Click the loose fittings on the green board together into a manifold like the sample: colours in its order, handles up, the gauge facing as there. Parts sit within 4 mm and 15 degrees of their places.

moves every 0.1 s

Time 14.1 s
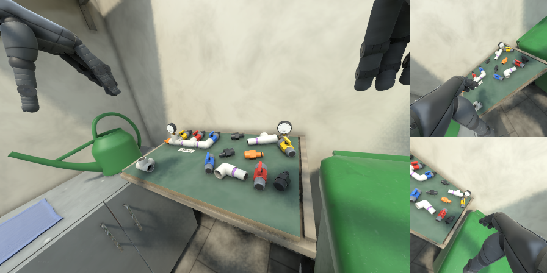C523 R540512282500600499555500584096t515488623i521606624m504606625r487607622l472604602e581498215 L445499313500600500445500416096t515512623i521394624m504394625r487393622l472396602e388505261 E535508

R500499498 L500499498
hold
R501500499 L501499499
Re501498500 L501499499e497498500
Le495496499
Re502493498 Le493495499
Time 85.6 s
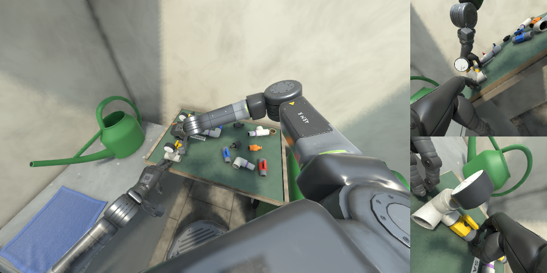C550 R472641366514593535407500536014t515527624i515568625m507543573r490541563l478540556e559562336 L456647316511591540477542412096t515512623i524394624m506393625r490460566l478461560e397618212 E480549

R502483499500499501500t501492500i500506500m500500502r500500502e503485501 L498493492
R506476499500497501500r500500502l501499503e510481500 L497487491
R515475497499491500500r500500502e522479498 L496478492
R527480495498485500500t500498500e534475495 L493470494499499501500
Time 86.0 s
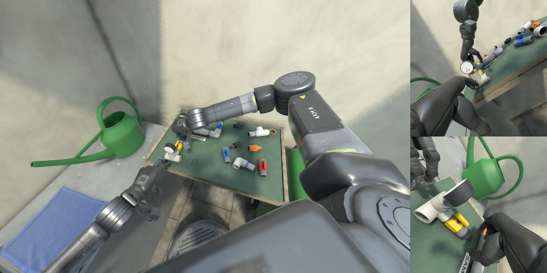C549 R476633365510593535404500528024t515520624i515574625m507543574r490541566l479539559e564556336 L454641313511591541477542412096t515512623i524394624m506394625r490460566l478461560e394616211 E480549

R536489494497480500500r500499501 L489467495498497501500
R538493494497478500500 L483466494497495501500
R537497494497478500500 L480470493496494501500
R530498495498482500500e513470492 L481476494496495501500
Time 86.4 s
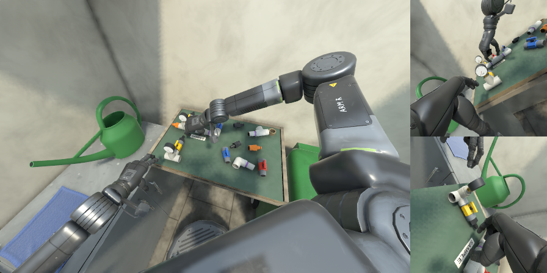C550 R490630363500594533400500498025t515519624i515574625m507543574r490540566l479539559e577544332 L447628310507593537483538409096t515512623i524394624m506394625r490460566l478461560e388610212 E480549

R524498497499486500500e514486493 L483481496497496500500
R520498497499487500500 L484483498497497500500
R520499497498487500500 L485483498497497500500
R523499496498485500500e534534488 L483480498497496501500
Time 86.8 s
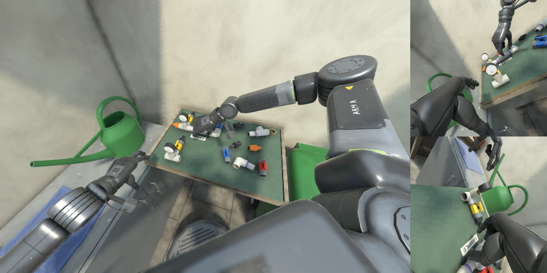C549 R499630361493595531402500480025t515519624i515574625m507543574r490540566l479539559e586544329 L440621309505594533487534407096t515512623i524394624m506394625r490460566l478461560e383605213 E480549

R534499495498480499500e538537482 L475474499496494501500
R544498494497474499500 L467467500495492501500
R548497493497471499500 L463463498494491500500
R547497492497469499500 L462462494493491500500
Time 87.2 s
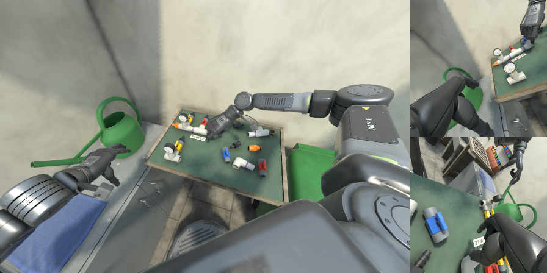C549 R516630359485596523415499447025t515519624i515574625m507543574r490540566l479539559e599557321 L426609308501596526498527404096t515512623i524394624m506394625r490460566l478461560e376595215 E480549

R547497492498469498500 L464461489493491500500
R548497493498469497500 L465460484494491500500
R548498493498470497500e504497497 L468460480494491500500
R549498493498469496500e501495500 L469459478493491500500
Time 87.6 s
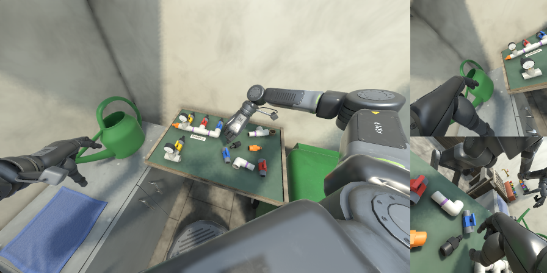C549 R535629355479597513446499416025t515519624i515574625m507543574r490540566l479539559e604558318 L412592301498598518511518402096t515512623i524394624m506394625r490460566l478461560e370580212 E480549

R548498493499469496500e501496500 L470460479493491499500e491467489
R547498494499470495500e501497499 L469461482493491499500e493470490
R545498494499472495500e501496499 L466460485493491499500e495475494
R542499495499474495500 L465461487493491499500e497484503
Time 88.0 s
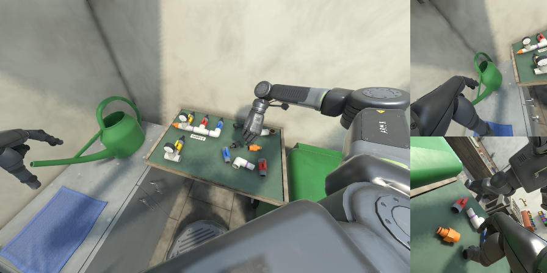C549 R554628352480598503484499401025t515519624i515574625m507543574r490540566l479539559e605556317 L398576294498600508523508403096t515512623i524394624m506394625r490460566l478461560e367567209 E480549

R532499496500479496500 L465462489494491498500
R521499498501486497500 L469466490495492498500
R510500499501493498500 L476474492496494499500
L484482495497496500500
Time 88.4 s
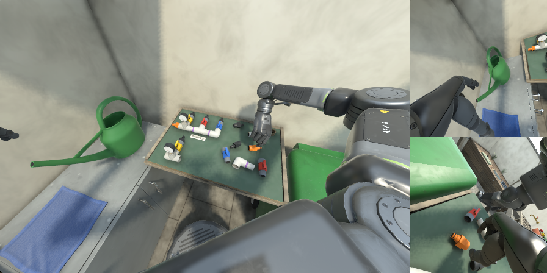C549 R562628351482598500501500400025t515519624i515574625m507543574r490540566l479539559e606555316 L387563290500600501533501406096t515512623i524394624m506394625r490460566l478461560e366564211 E480549

L493492498498498500500
L498497499
R500499500
hold
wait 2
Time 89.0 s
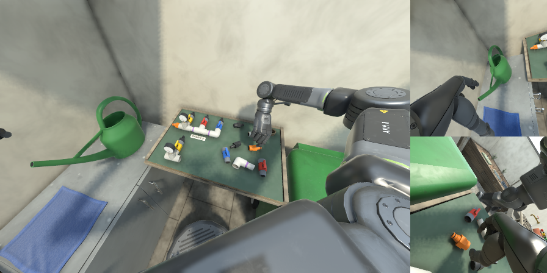C549 R562628351482598500501500400025t515519624i515574625m507543574r490540566l479539559e606555317 L386562290500600500534500406096t515512623i524394624m506394625r490460566l478461560e366563213 E480549

hold
L499500500
hold
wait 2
R503502500 L500499499
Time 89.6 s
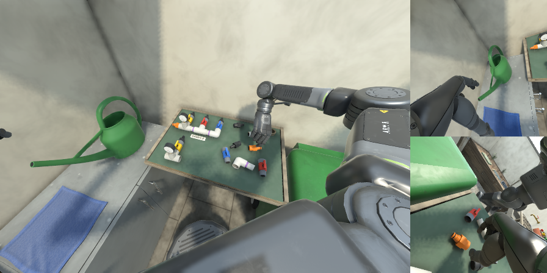C549 R562628351482598500501500400025t515519624i515574625m507543574r490540566l479539559e606555317 L386562290500600500534500406096t515512623i524394624m506394625r490460566l478461560e366563213 E480549

R506506500
R511511499
R513515499
R512519500
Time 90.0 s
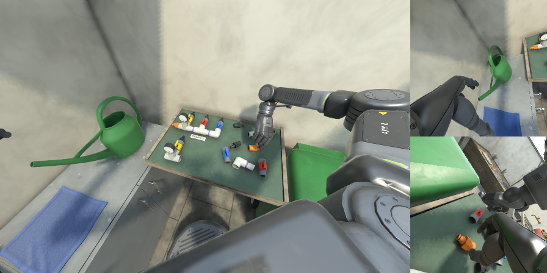C549 R566632351482598500501500400025t515519624i515574625m507543574r490540566l479539559e606557316 L386562290500600500534500406096t515512623i524394624m506394625r490460566l478461560e366563213 E480549

R509521500
R504520500
R501517500
R500512499
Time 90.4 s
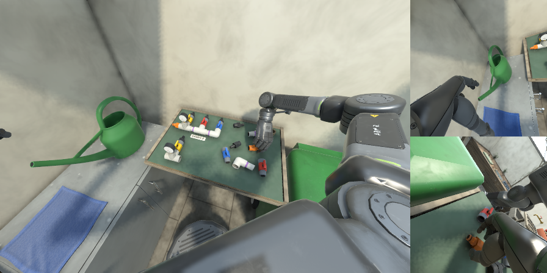C549 R568640351482598500501500400025t515519624i515574625m507543574r490540566l479539559e605560317 L386562290500600500534500406096t515512623i524394624m506394625r490460566l478461560e366563213 E480549

R500507499
hold
hold
hold
Rt500505500i500495500
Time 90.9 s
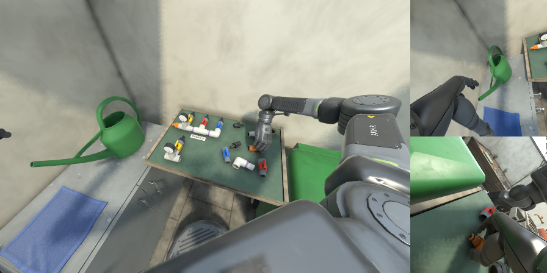C549 R568642351482598500501500400025t515519624i515574625m507543574r490540566l479539559e605561317 L386562290500600500534500406096t515512623i524394624m506394625r490460566l478461560e366563213 E480549

hold
Ri500495500
Rt500504500i500495500
Ri500495500
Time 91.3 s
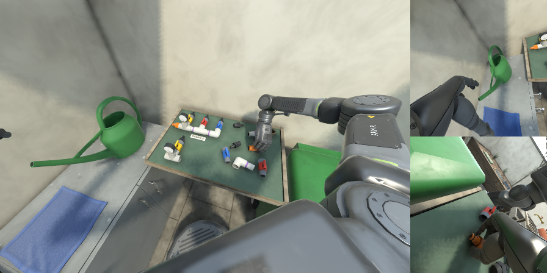C549 R568642351482598500501500400016t515525624i515568626m507543574r490540566l479539559e605561317 L386562290500600500534500406096t515512623i524394624m506394625r490460566l478461560e366563213 E480549

Rt500504500i500494500
Rt499504500i500494500
Rt500504500i501494500
Rt500504500i501494500
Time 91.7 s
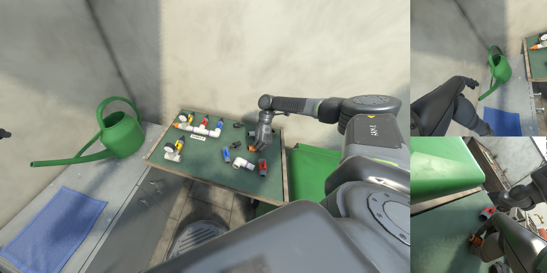C549 R568642351482598500501500400008t515529624i516561626m507543574r490540566l479539559e605561317 L386562290500600500534500406096t515512623i524394624m506394625r490460566l478461560e366563213 E480549

Rt500501500
Rt501505499i501493498m500500499r500500499
R500500500t501512496i502488495m500500497r500500497l500500498
Rt502518494i503484493l501500497
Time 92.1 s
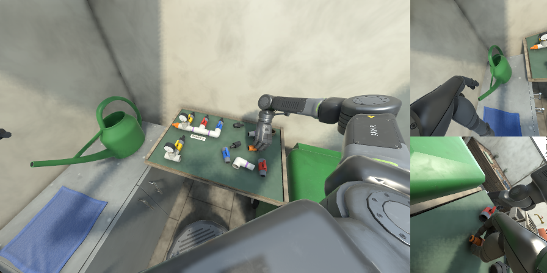C549 R568642351482598500501500400006t515530624i516558625m507543572r490540565l479539558e605561317 L386562290500600500534500406096t515512623i524394624m506394625r490460566l478461560e366563213 E480549

Ri502485494m500500497r500500497
Rt502518495i502484494m500500497r500500497l501501497
Rt502517495m500500497r500500497
Rm500500497r500500497l500500498
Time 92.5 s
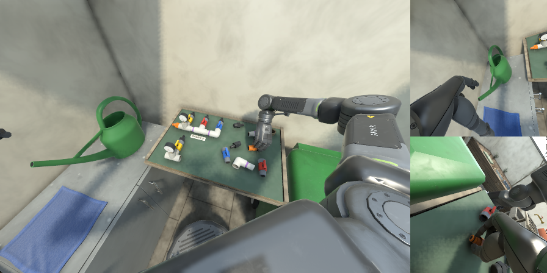C549 R568642351482598500501500400006t515530624i516559625m507544569r490540561l479540555e605561317 L386562290500600500534500406096t515512623i524394624m506394625r490460566l478461560e366563213 E480549

Rm500500497r500501497l500500498
hold
R500498499m500500497r500501497l500501498
R500495499
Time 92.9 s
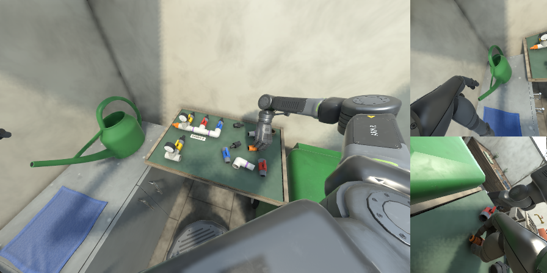C549 R568642351482598500501500400006t515530624i516559625m507544565r490541558l478540552e605561317 L386562290500600500534500406096t515512623i524394624m506394625r490460566l478461560e366563213 E480549

R498489499500502500500
R491483499500507500500m500501498r500501499l500501499
R483479499500513500500
R473478498500521500500e506491495
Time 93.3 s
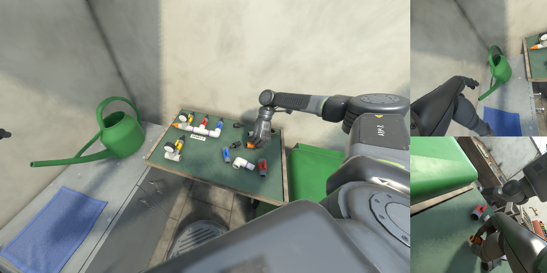C549 R563635351483598502488500401006t515530624i516559625m507545563r490542557l478541551e606559316 L386562290500600500534500406096t515512623i524394624m506394625r490460566l478461560e366563213 E480549

R466479497500527500500r499501499e507491494
R462483496499530500500e506494495
R459485496500532500500
R459487497500532500500
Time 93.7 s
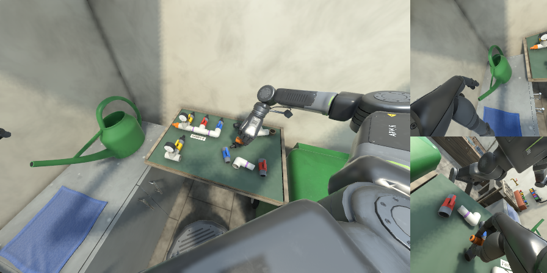C549 R547629350486599509447501415006t515530624i516559625m507545563r489542556l478541551e609556314 L386562290500600500534500406096t515512623i524394624m506394625r490460566l478461560e366563213 E480549

R460489497500532501500
R459491497500532501500
R460491497501532501500
R460490497501532500500e501492500
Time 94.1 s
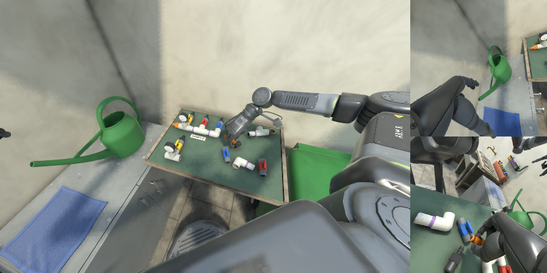C549 R531625349492599514415501447006t515530624i516559625m507545563r489542556l478541551e611556312 L386562290500600500534500406096t515512623i524394624m506394625r490460566l478461560e366563213 E480549

R460490497501532500500
R460490497501531500500
R461491498500530501500
R464492498500528501500
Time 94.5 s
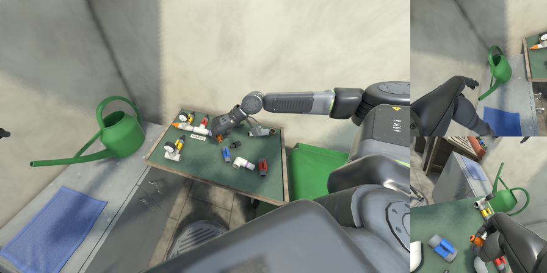C549 R515621349499599517401501487006t515530624i516559625m507545563r489542556l478541551e608551315 L386562290500600500534500406096t515512623i524394624m506394625r490460566l478461560e366563213 E480549

R466492497500527500500
R467492497500526500500e479495517
R465491498501527501500e475505519 Le500501500
R463491498501529501500e468509522 Le500500499
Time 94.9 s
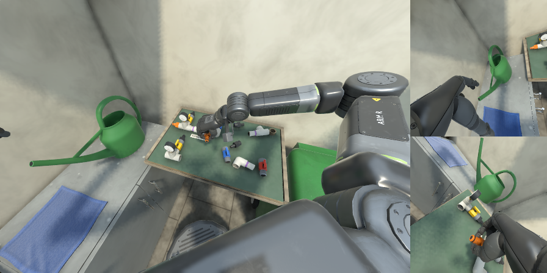C549 R501618347505598517403501524006t515530624i516559625m507545563r489542556l478541551e599550322 L386562290500600500534500406096t515512623i524394624m506394625r490460566l478461560e366563214 E480549

R461490499501531501500
R461490499500532501500
R459489498500533501500
R459490498501533500500
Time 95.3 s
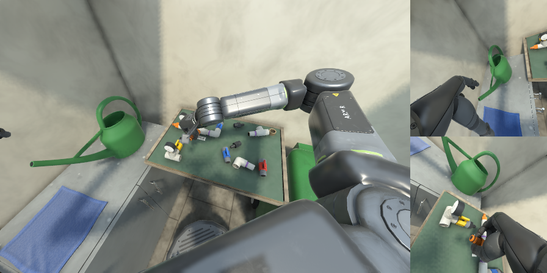C549 R485614347512599513423501564006t515530624i516559625m507545563r489542556l478541551e580552332 L386562290500600500534500406096t515512623i524394624m506394625r490460566l478461560e366563213 E480549

R459490498501533500500e432497517
R461490498500532500500e430496510 Le500499499
R462491498500532500500e432497504
R461491498501532500500
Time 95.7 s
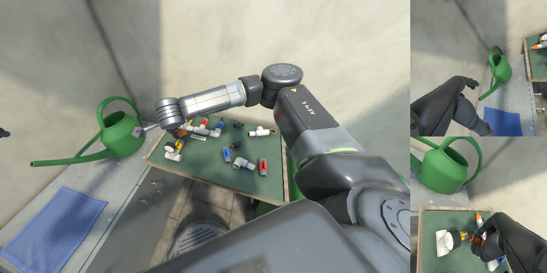C549 R468611346516598506459501591006t515530624i516559625m507545563r489542556l478541551e552551337 L386562290500600500534500406096t515512623i524394624m506394625r490460566l478461560e366563213 E480549

R462496498501532499500
R461497498500532500500
R462501498500531500500
R464505498501530500500
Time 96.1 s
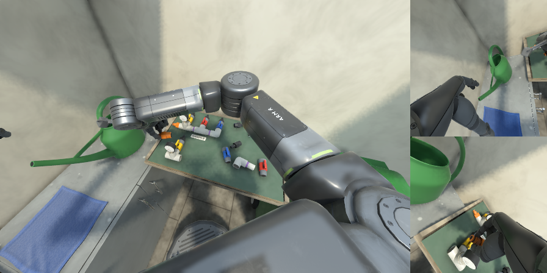C549 R452611345518598498504501600006t515530624i516559625m507545563r489542556l478541551e525554332 L386562290500600500534500406096t515512623i524394624m506394625r490460566l478461560e367563213 E480549

R468514498501527500500
R474522498501522500500
R484529499501514500500
R493532500501508501500
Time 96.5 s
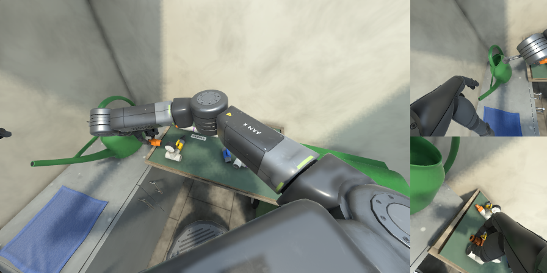C549 R443621345518598494531500595006t515530624i516559625m507545563r489542556l478541551e506561322 L386562290500600500534500406096t515512623i524394624m506394625r490460566l478461560e367563214 E480549

R499532501
R501531500
R501531499500500500500e495523491
R501530499e496525490
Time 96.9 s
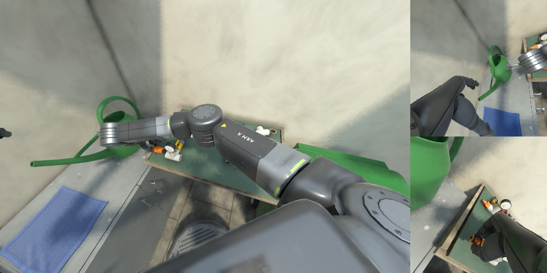C549 R442635345517598493533501594006t515530624i516559625m507545563r489542556l478541551e503570318 L386562290500600500534500406096t515512623i524394624m506394625r490460566l478461560e367563214 E480549

R501525499
R502520499
R502512499e499512495
R502506500e500510496
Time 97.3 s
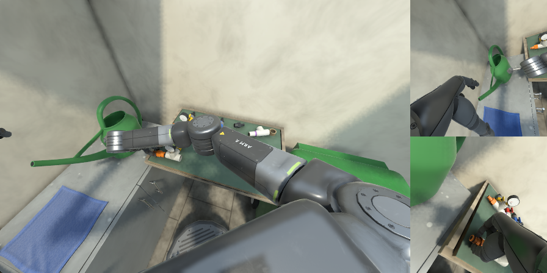C549 R442642345517598493533501595006t515530624i516559625m507545563r489542556l478541551e503577316 L386562290500600500534500406096t515512623i524394624m506394625r490460566l478461560e367563214 E480549

hold
hold
hold
Rt502512497i502489497
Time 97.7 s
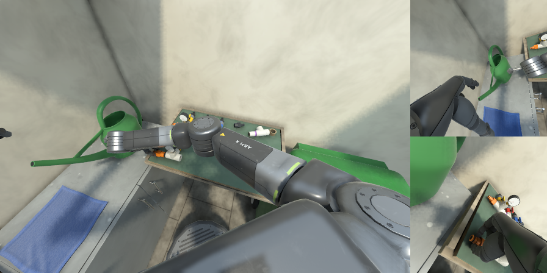C549 R442643345517598494533500595006t515530624i516559625m507545563r489542556l478541551e503578316 L386562290500600500534500406096t515512623i524394624m506394625r490460566l478461560e367563214 E480549

Rt500504499i500497499
Rt500499500i500501500
Rt500498500
R501500499t500498500i500501500
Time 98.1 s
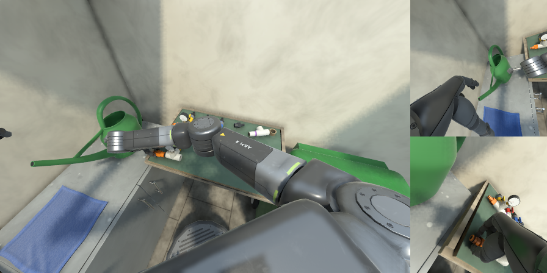C549 R442643345517598494533500595009t515528624i516561626m507545563r489542556l478541551e503578316 L386562290500600500534500406096t515512623i524394624m506394625r490460566l478461560e367563214 E480549

Rt500498500i500502500
Rt500494500i499508500m500500502r500499502l500500502
Ri499509500m500499505r500499504l500499503
Rt500497500m500499504
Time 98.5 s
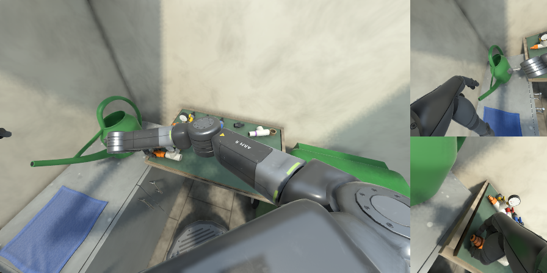C549 R442643345517598494533500595018t515523624i515569626m507544566r490541559l478541553e503578316 L386562290500600500534500406096t515512623i524394624m506394625r490460566l478461560e367563214 E480549

Rm499499507r500499506l501498505
Rm499500506l501500503
Rm500500505r500499505l500501503
Rr500500502l500500502
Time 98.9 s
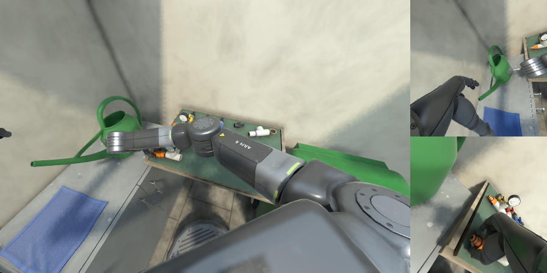C549 R442643345517598494533500595019t515523624i515571626m506543573r490540565l478540557e503578316 L386562290500600500534500406096t515512623i524394624m506394625r490460566l478461560e367563214 E480549

Rm500500502r500500502
hold
Rl501500501
Rl501500501
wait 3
R503498500
hold
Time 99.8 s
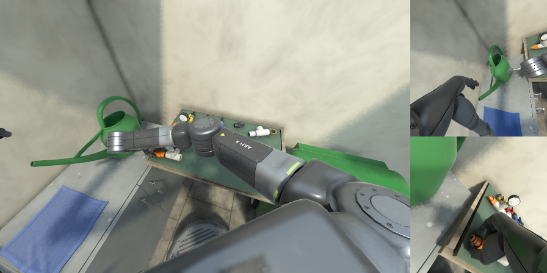C549 R442643345517598494533500595019t515523624i515571626m506543574r490540566l479539559e503578316 L386562290500600500534500406096t515512623i524394624m506394625r490460566l478461560e367563214 E480549

hold
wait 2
Li498500500m499509500
Li495500500m498530494
Li493500500m499552474
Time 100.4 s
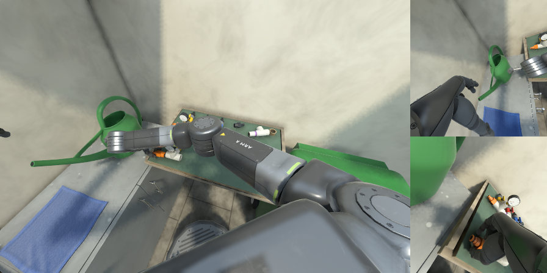C549 R442643345517598494533500595019t515523624i515571626m506543574r490540566l479539559e504578316 L386562290500600500534500406092t515512623i520394624m505417622r490460566l478461560e367563214 E480549

Li494500500m501549454
Lm501528458
Lm501508481
Lm501502493
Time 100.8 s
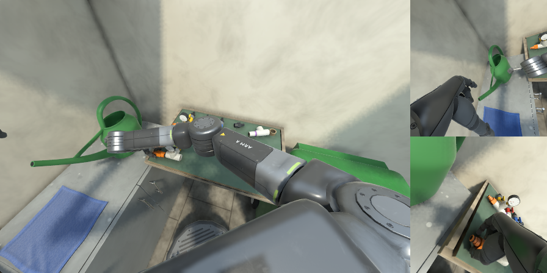C549 R442643345517598494533500595019t515523624i515571626m506543574r490540566l479539559e504578316 L386562290500600500534500406072t515512623i516394624m506456578r490460566l478461560e367563214 E480549

Lm500501497
hold
hold
R501494499 L505504503500502500500t500499500i499505501
R502488499t500497500i500503500 L510510508500503500500t500494502i499513502
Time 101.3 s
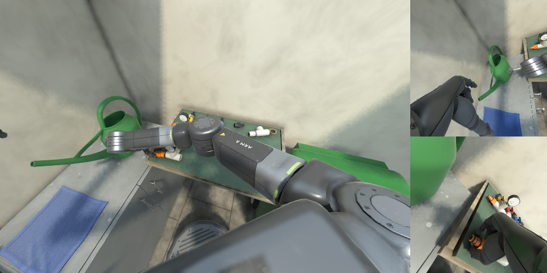C549 R442642345517598494533500595019t515523624i515571626m506543574r490540566l479539559e504578316 L387563290500600500534500406071t515512623i515396624m506457575r490460566l478461560e367563214 E480549

R503479500t500492500i500508500 L517518516500505500500t500489501i500517501
R505472501t500491500i500509500 L522524522500507500500t500485501i500514501
R511464503500499501500 L526530526500509500500i500511500
R518461504500498501500 L527532528500509500500t500490500i500512500
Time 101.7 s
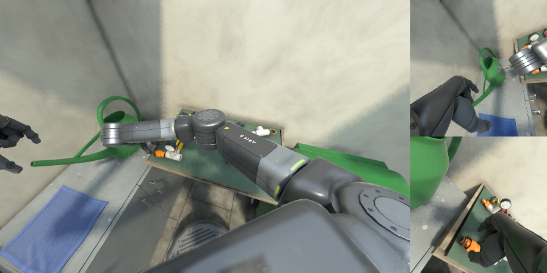C549 R444632345517598494532500595032t515515624i515579626m506543574r490540566l479539559e507573320 L394573299501600499525499403046t515497625i515415626m506457575r490460566l478461560e368569220 E480549

R527459506500497501500e527479523 L528533528501510500500t500489500i500511500
R533460506500497501500e534468525 L528533528501510501500t500489500i500505500
R537464507500497501500e538458524 L528533527501509501500t500490500i500504500
R541470508500496501500e539457520 L528533527500509500500t500501500i500504500l501500499
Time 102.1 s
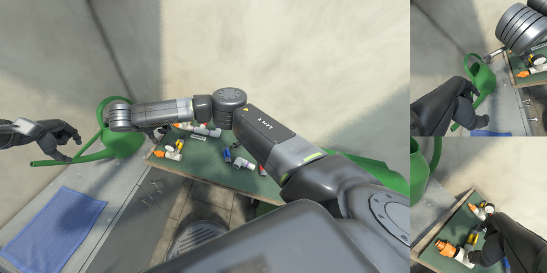C550 R456616348515599495528500596033t515514624i515580626m506543574r490540566l479539559e521561330 L405587310500600500511500401029t515484625i515424626m506457574r490460566l478461560e371578230 E480549

R545480510500496501500e547470517 L527533527500509500500t500493499i501513498m500500498r500500498l501500498
R548491511500496501500e548478513 L527533527501509500500t500497500i500501500m500499500r500500499l501500500
R551501511500495501500e553484510 L527534528501509500500t500498500i500499500
R552503511500495502500e555488506 L527532528501509500500t500499500i499494501m500500501r500500501l500500501
